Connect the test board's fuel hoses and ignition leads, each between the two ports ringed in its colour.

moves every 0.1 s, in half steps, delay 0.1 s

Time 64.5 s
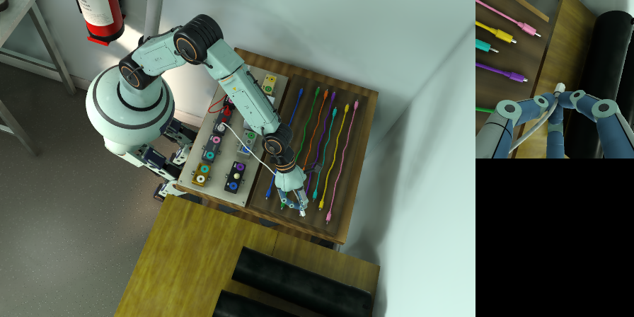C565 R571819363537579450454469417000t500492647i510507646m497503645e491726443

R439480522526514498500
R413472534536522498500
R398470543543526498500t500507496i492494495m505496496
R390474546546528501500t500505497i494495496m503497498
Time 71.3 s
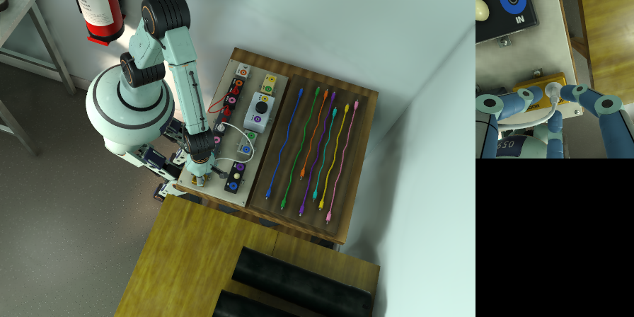C565 R493839395500600500411500455029t500473647i519506648m483510647e470714451

Rt500480500i496501499
hold
Rm501499500
Ri499500500
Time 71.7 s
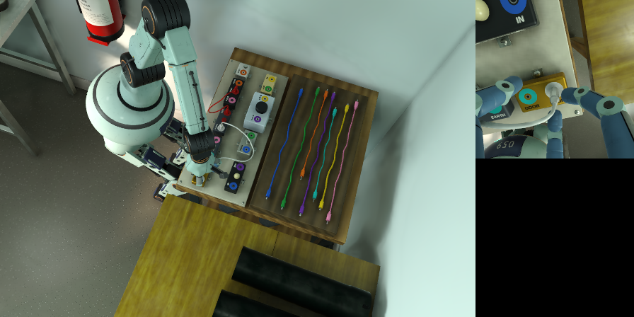C565 R493839395500600500411500455041t500450647i516508647m485509647e470714451

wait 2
R495474484500496500500
R491446464500488500500
R502424452500470500500
R516416444500452500500
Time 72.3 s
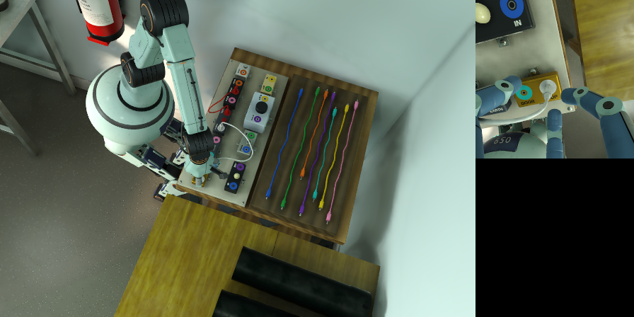C565 R492833391500600500413500451041t500449647i515508647m485509647e468713452

R531424438498442501500
R544438438498440501500
R566452459500442500500
R583464489500450500500
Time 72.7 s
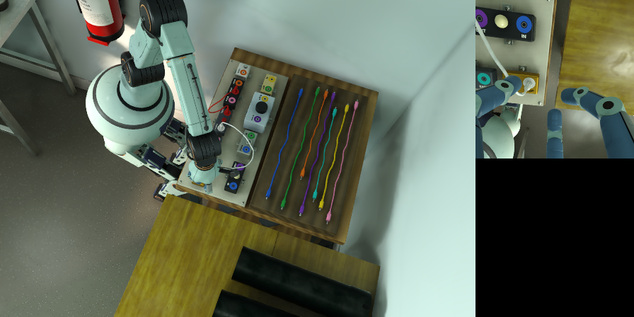C565 R498817378500600500439500421041t500449647i515508647m485509647e469714450

R591478533500468500500
R591490567500484500500
R589498584
R588500589502498499500
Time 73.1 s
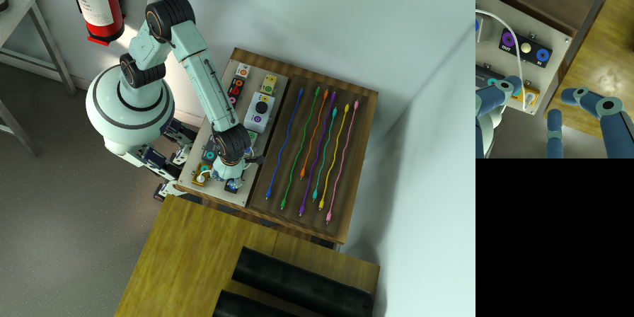C565 R517812383499600500461500408041t500449647i515508647m485509647e473715450

R586500591
R585500589502498499500
R585500586
R585502586
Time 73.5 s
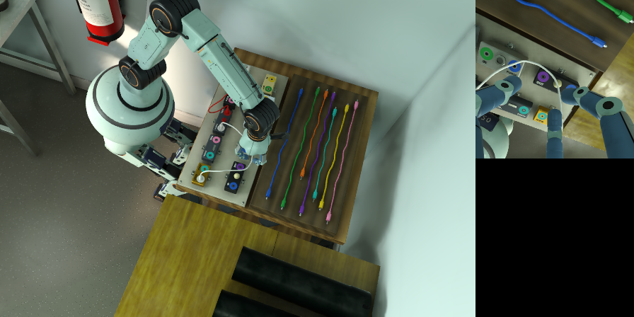C565 R536811403499600500463499407041t500449647i515508647m485509647e476715456

R588502589
R584500587503498498500
R584500587
R587500588502498499500
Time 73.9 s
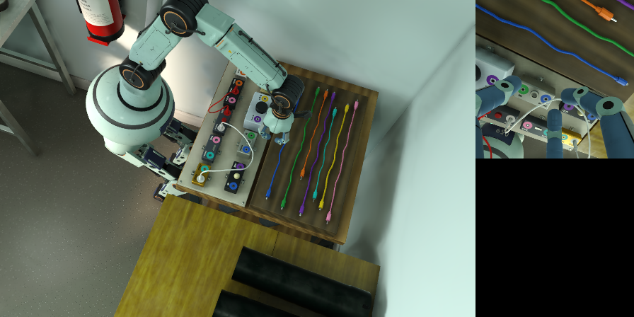C565 R554811422499600500464500407041t500449647i515508647m485509647e482717458

R587500588
R585502586502498499500
R587508588
R585516586502498499500
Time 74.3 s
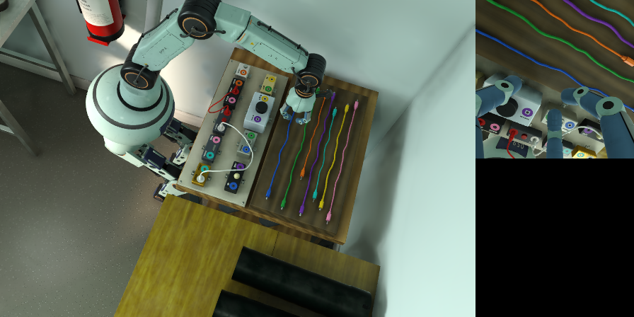C565 R573812441499600500465500406041t500449647i515508647m485509647e493722461

R582530581
R579544581500498497500
R574558574
R569566571502498499500
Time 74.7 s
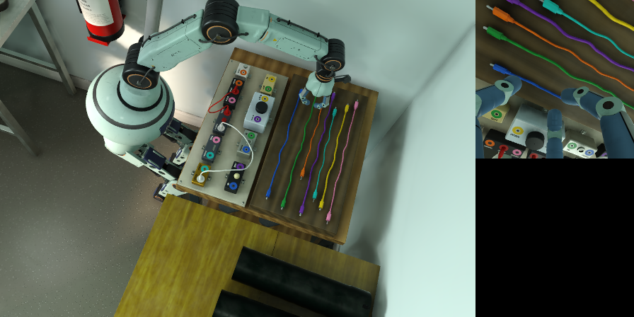C565 R591818460499600500466500406041t500449647i515508647m485509647e507733466

R560564562502498499500
R551556549502498499500
R535542534
R524528522
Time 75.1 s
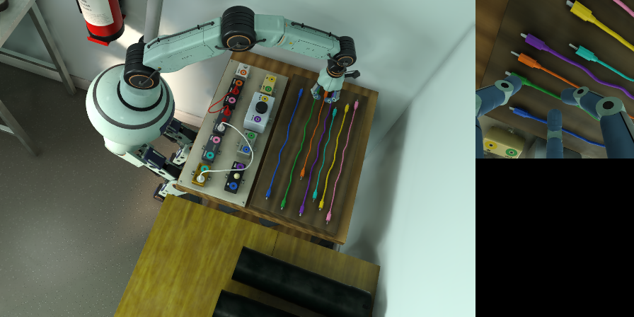C565 R604831473499600501468500405041t500449647i515508647m485509647e520747472

R514514512
R506506505
hold
hold
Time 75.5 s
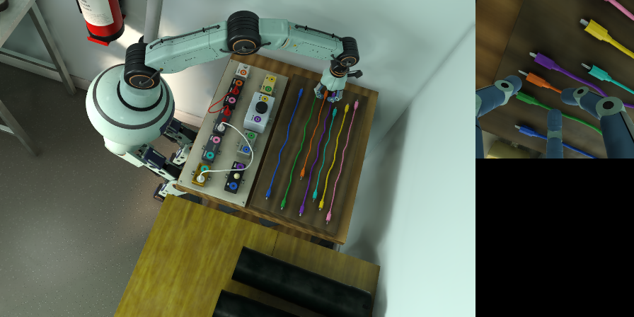C565 R608835477500600501468501405041t500449647i515508647m485509647e523752474

R500500500
hold
R500502500
R503514500500498500500
R506524501
R503526500
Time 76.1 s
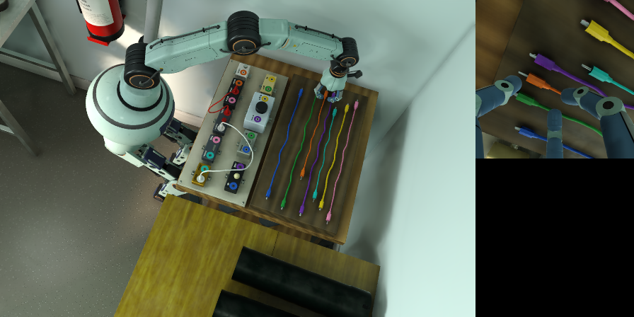C565 R608836477500600501468501405041t500449647i515508647m485509647e524753474

R500520500
R501516502
R501512502
R501510504
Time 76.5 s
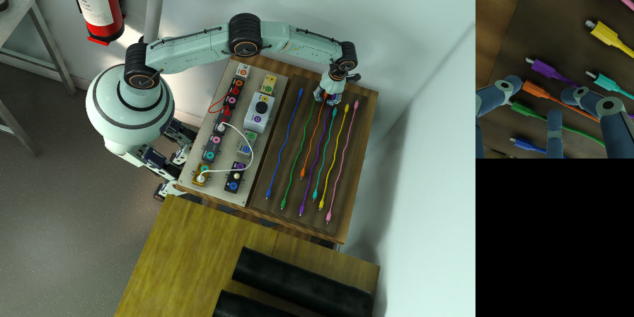C565 R609841477500600501469501405041t500449647i515508647m485509647e525755474

R500508503
Rt500501499
R500502500
Rt500501499i499501500
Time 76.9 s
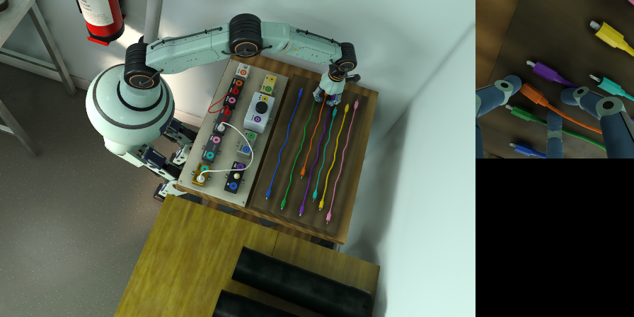C565 R609842478500600501469501405041t500450646i515508647m485509647e525755474

Ri499501499
Ri496500500m503498500
Rt500500501i497499500
Rt500500502i497498500m503499500
Rt500502502i497497500
Rt500501502
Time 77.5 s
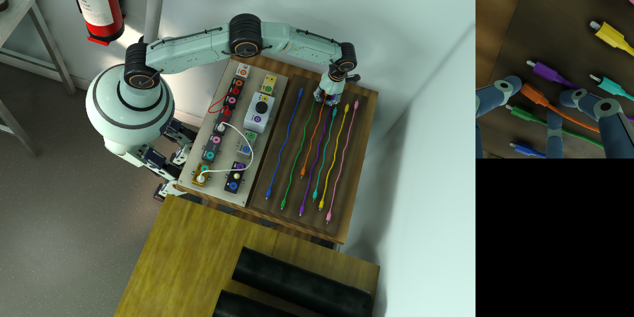C565 R609842478500600501469501405037t500449647i512508647m487507647e525755474

Rt500501501i497498500
Rt500500499
Rt500499498
Rt500497498
Rt500498498
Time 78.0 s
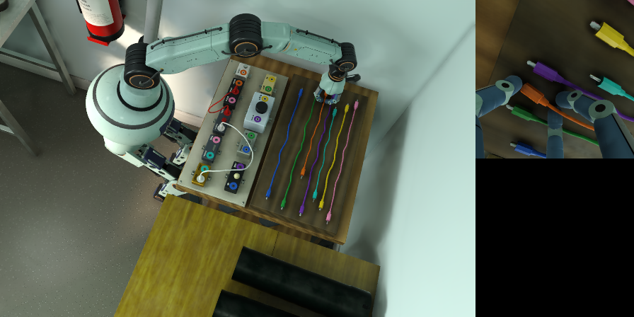C565 R609842478500600501469501405034t500450647i509505647m488507647e525755474

Rm501499500
Rt500501500
hold
R500500500506500498500t500506502m503498500
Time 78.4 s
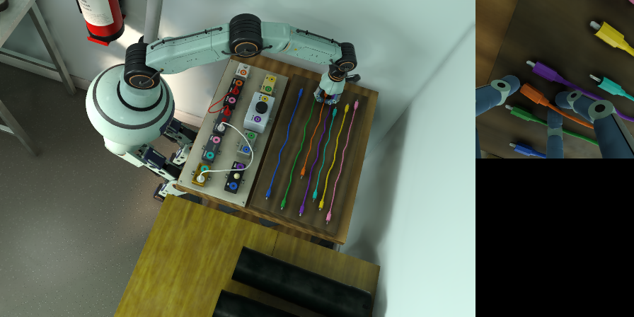C565 R609842478500600501469501405034t500448645i508505647m489507647e525755474

R498498494541500488500t500506501
R496496488577500473500t500505501
R494496482592500467500t500505500
R497496482594500466500t500505500
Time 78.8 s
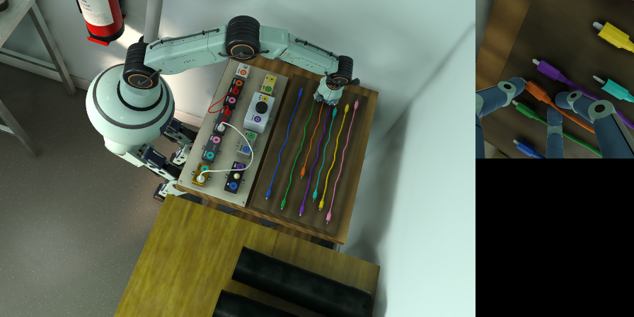C565 R608842478508595529470530409028t500454647i508505647m492505647e522751466

R501496484580502471500t500505500
R503498488561502478500t500505500
R502498493535500487500t500505500
R500498497514500495500t500505500
